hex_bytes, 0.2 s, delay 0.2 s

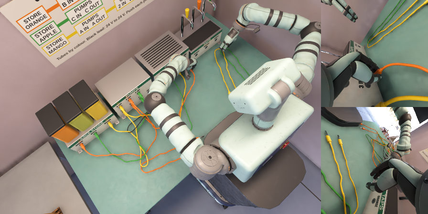R 252 956 733, -8 99 8, -77 -2 -63, 20, tips 12 23 104, 18 55 105, 4 55 105. L 63 1055 675, -7 99 10, -75 1 -66, 9, tips 12 -27 104, 17 -49 105, 4 -50 106. Base. Camera 1104, -10 92 39, 99 10 0

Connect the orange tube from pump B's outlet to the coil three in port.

800800800800800800C0F8008008008008008008008008007E87FF801800800800FFF800800800800800800800800800800800800
